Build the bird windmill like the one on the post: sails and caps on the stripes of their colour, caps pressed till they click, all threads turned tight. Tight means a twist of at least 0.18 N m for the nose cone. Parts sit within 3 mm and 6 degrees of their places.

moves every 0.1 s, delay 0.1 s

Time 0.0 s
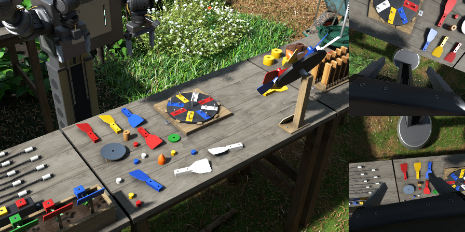C536 R399698619500600500573500568110e349625581 L461713659500600500427500432110e500622704

hold
R500498500 L500498500
R500493500e500493500 L500493500e500493500
R500486500e500485500 L500485500e500485500
R500479501e500479500 L500479500e500479500
R499474501e499477501 L500474501e499477502
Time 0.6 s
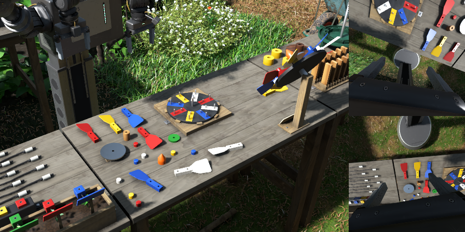C536 R399694619500600500573500568110e348622581 L461708659500600500427500432110e500618704

R500474500e499477501 L500474501e499477502
R500477500e500478500 L500477500e500478501
R500478500e500478500 L500478500e500478500
R500478500e500478500 L500478500e500478499
R500479500e500478500 L500479500e500478499
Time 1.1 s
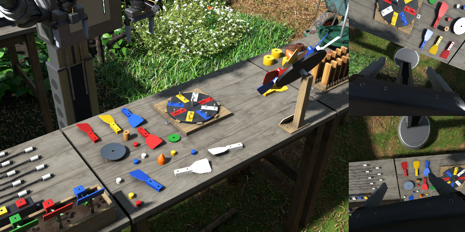C536 R399681619500600500573500568110e348610582 L461695659500600500427500432110e500607704

R500479501e500478500 L499479500e500479499
R500478501e500478500 L500478500e500479500
R500478500e500479500 L500478500e500478500
R500479500e500479500 L500480500e500479500
R500481500e501480499 L500481500e500480499
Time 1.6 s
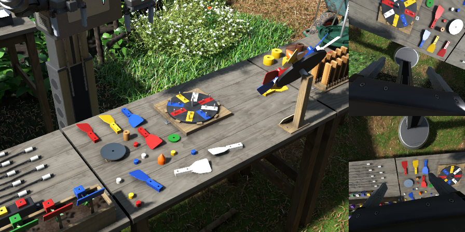C536 R399670619500600500573500568110e348599582 L461684659500600500427500432110e500595704

R500486500e503482498 L500486500e501483497
R500493500e502490498 L500493500e501490497
hold
hold
hold
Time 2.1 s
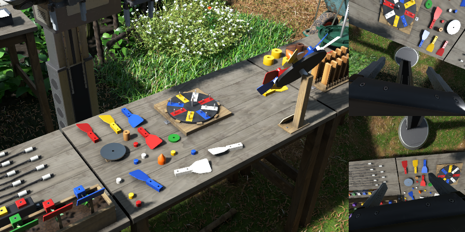C536 R399665619500600500573500568110e349592581 L461680659500600500427500432110e500588703

hold
hold
B500500504
B500500514
B500500526
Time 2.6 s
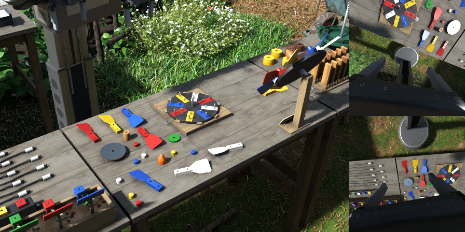C536 R400665619500600500573500569110e349592581 L461679659500600500428500431110e500588704

R502500501 L501500502 B500500537
B500500546
L502500502 B500500555
B500500563
L500500501 B500500568
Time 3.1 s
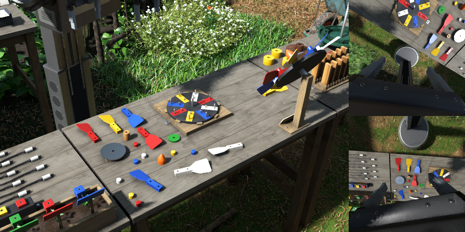C536 R416665624500600500560500580110e369592578 L469679674500600500440500420110e500588722

B500500573
R500499501 B500500576
B500500578
B500500577
R500500501 B500500575
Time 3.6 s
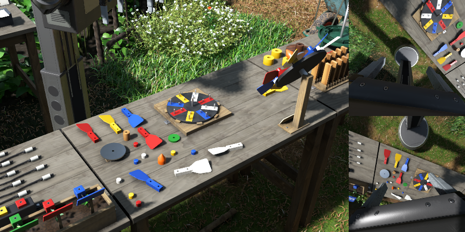C536 R440665637500600500535500594110e408592580 L477679700500600500465500406110e494588755

B500500571
B500500564
B500500557
B500500549
B500500540
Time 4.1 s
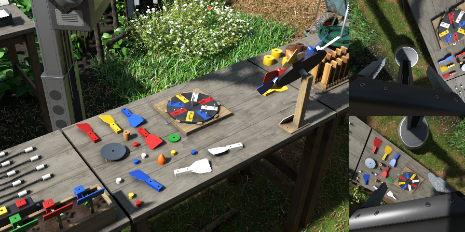C536 R457665655500600500511500599110e442592591 L477679725500600500490500401110e479588782

R499500499 B500500529
B500500518
R499500498 L500499498 B501500507
B505500501
R500500498 B514500499
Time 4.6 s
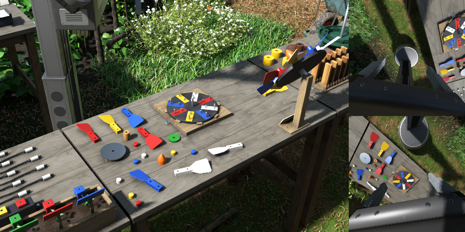C536 R462665661500600500503500600110e453592598 L476679732500600500497500400110e472588792

B524500500
B534500500
B543500500
B551500500
B557500500
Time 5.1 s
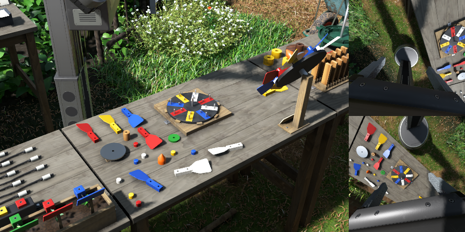C536 R479665660500600500503500600110e468592597 L494679732500600500497500400110e487588791

B562500500
B565500500
B566500500
B567500500
B567500500
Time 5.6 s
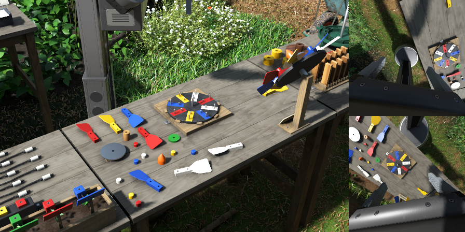C536 R514665659500600500503500600110e502592596 L529679730500600500497500400110e521588790

B563500500
B557500501
B552500501
B545500500
B537500500
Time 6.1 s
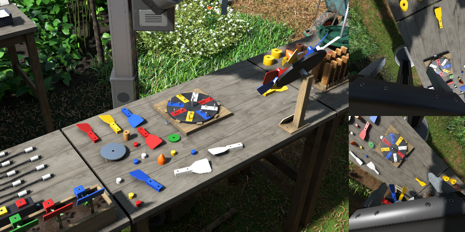C536 R547665658500600500503500600110e536592595 L562680730500600500498500400110e554588789

B527500500
B517500500
L496499500 B508500500
B502500496
B499500488
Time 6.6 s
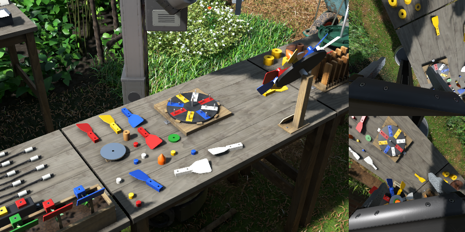C536 R558665658500600500503500600110e549592595 L573680729500600500498500400110e568588789

B499500478
R500500498 B500500468
B500500460
L501500498 B500500452
L499500498 B500500445
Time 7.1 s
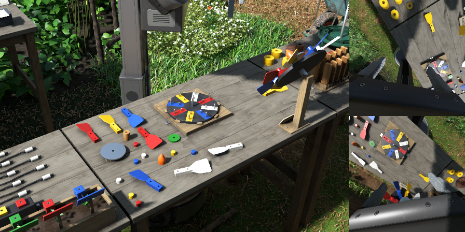C536 R551665649500600500514500599110e537592589 L573679719500600500486500401110e574588780

L498499499 B500500439
B500500434
B500500428
B500500424
L500500499 B500500422
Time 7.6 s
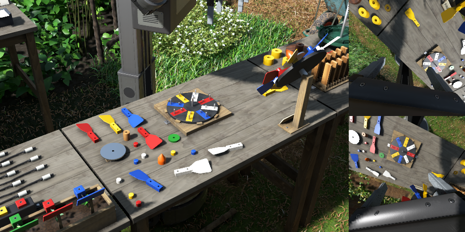C536 R533665633500600500538500592110e506592578 L572679694500600500462500407110e588588755

B500500421
R498500500 B500500419
B500500420
B500500421
B500500425
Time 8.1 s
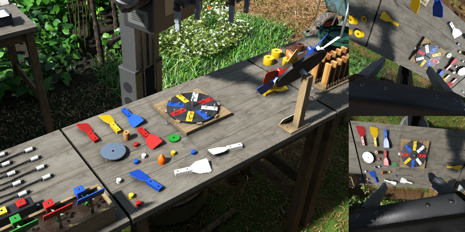C536 R506665619500600500564500577110e464592575 L562679666500600500436500423110e596588719

B500500428
R501499501 B500500433
B500500439
B500500446
L501500501 B500500453
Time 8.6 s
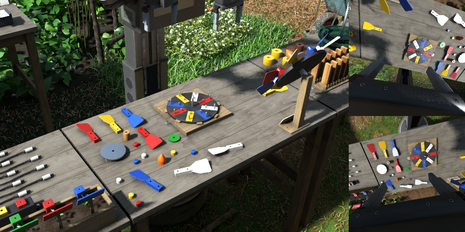C536 R481665615500600500582500558110e429592583 L548679646500600500418500442110e593588687

R501500501 B500500461
B500500470
L501500501 B500500478
B500500488
R502500500 L501500501
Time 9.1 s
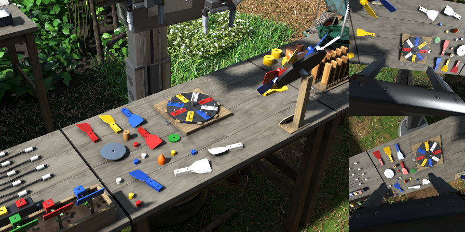C536 R470665615500600500588500547110e412592591 L539679638500600500412500453110e589588671

hold
hold
hold
hold
hold
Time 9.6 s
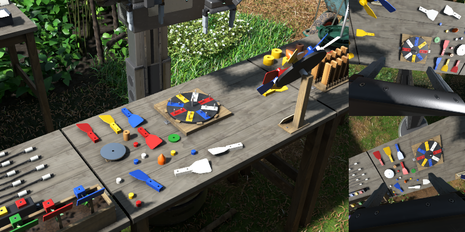C536 R470665615500600500588500547110e411592591 L539679638500600500412500453110e589588671

hold
L501500500500499500500
L503501500500496500500
L504502499500492501500
L506502498499489501500
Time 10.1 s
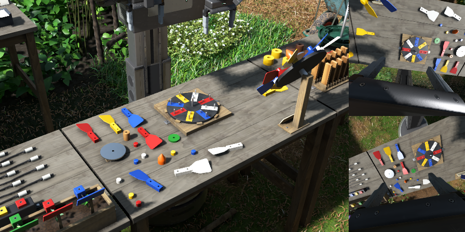C536 R470665615500600500588500547110e411592591 L540680638500600500414500449110e589589671

L508503498499486501500
L509504498499483501500
L511505497499479501500
L513506497499475502500
L515507497499472502500
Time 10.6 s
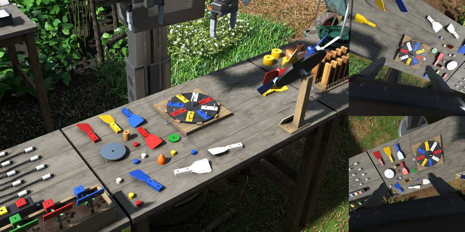C536 R470665615500600500588500547110e411592591 L544682636498600498434497425110e594591672

L517508498499470502500e515508507
L519509499500467503500e516509508
L520510499500464503500e518511509
L522511499500462503500e519513509
L523513500500460503500e520515510
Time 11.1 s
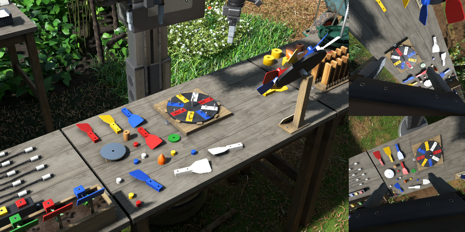C536 R470665615500600500588500547110e411592591 L554686635495600496487495401110e602597675

L524514501501458504500e520516511
L525515502501456504500e519516512
L525516504501455503500
L526518506502453503500
L526518507502453504500
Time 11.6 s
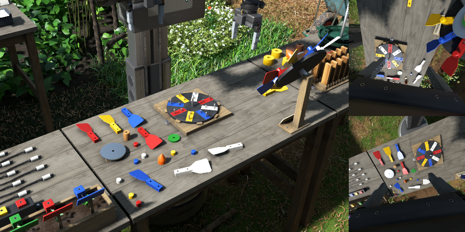C536 R470665615500600500588500547110e411592591 L567694636494600493561498421110e613605681

L527519509502451504500
L527521511502451504500e518518518
L526521512503451504500e516516518
L525521514503451503500
L525521516503451503500
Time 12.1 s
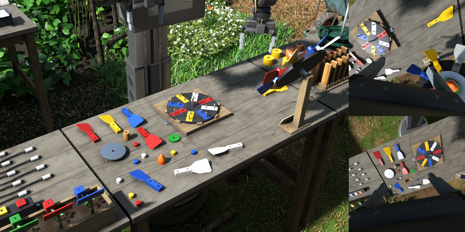C536 R470665615500600500588500547110e411592591 L581705641493599491600507498110e623615690

L524521517503453503500
L523521518504453503500
L522522520504454502500
L521521520503455502500e509514519
L519520521503458502500
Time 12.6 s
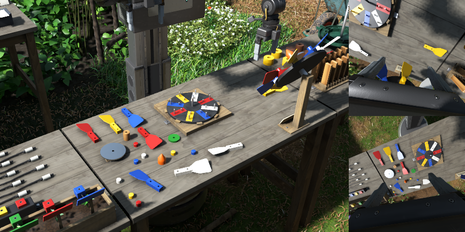C536 R470665615500600500588500547110e411592591 L593716651495600493567508574110e630625700

L517519521503459501500
L516518522503461501500
L514516521503464501500
L513515520503467500500
L511514519503469500500
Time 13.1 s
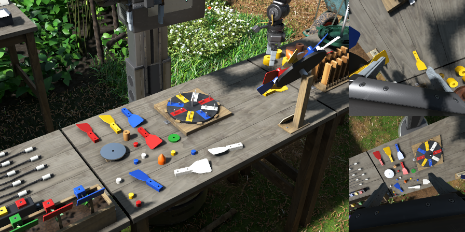C536 R470665615500600500588500547110e411592591 L602726662497600496503505600110e634633711

L510513518502471500500
L508512517502474500500e502506512
L507510515502478499500
L506508513502482499500
L504507511501485500500
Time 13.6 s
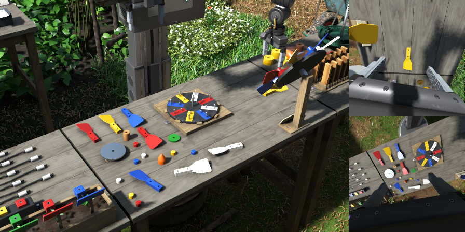C536 R470665615500600500588500547110e411592591 L606732671499600499457501590110e636637717

L503505508501488500500
L502504506501491500500
L502502504
L501501502500498500500
hold
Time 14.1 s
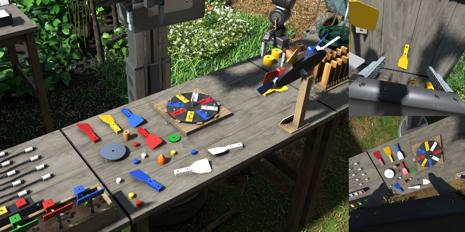C536 R470665615500600500588500547110e411592591 L608734674500600500443500582110e636639721

hold
hold
R500502499500502500500
R501506497501506499500
R502511493501512498500
R503515490502517498500
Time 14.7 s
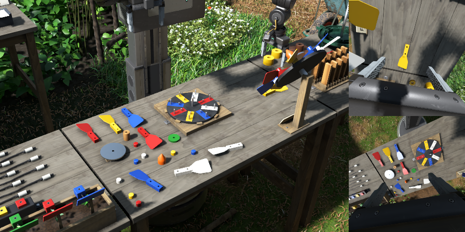C536 R470667614501600501591499542110e411593590 L608734674500600500442500582110e636639721

R503521488503522498500e496515491
R503526486503527497500e494518490
R503531484504532497500e493523487
R501535484505536497500e492527487
R499540483505540498500e491530486
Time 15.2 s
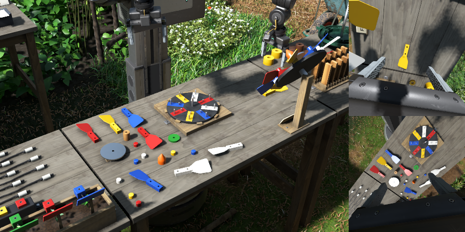C536 R472680607507600505600494495110e409602585 L608734674500600500442500582110e636639721

R496544483505543499500e490533487
R492548484505547500500e489535488
R488551486505549501500e485536489
R484553489505550501500e485536492
R479554491505550502500e484536495
